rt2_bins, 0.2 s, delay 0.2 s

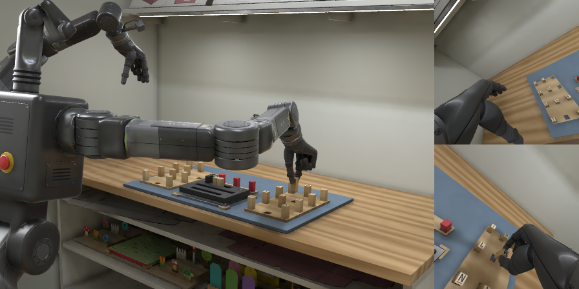R 533 -540 90, 0 0 -100, 98 -20 0, 4, tips 15 32 124, 16 58 125, 7 44 72, -10 40 64, -21 39 57. L 514 17 345, 0 0 -100, -100 0 0, 96, tips 15 12 123, 21 -106 124, 4 -106 125, -13 -107 122, -28 -104 102. Base. Camera -835 -1013 466, 87 46 -19, 47 -88 2

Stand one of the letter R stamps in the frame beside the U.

0 122 166 130 128 128 128 255 128 127 128 128 128 128 128 128 127 128 128 127 127 128 127 128 128 128 128 128 128 0 128 128 128 128 128 128 128 128 128 128 128 128 128 128 128 128 128 128
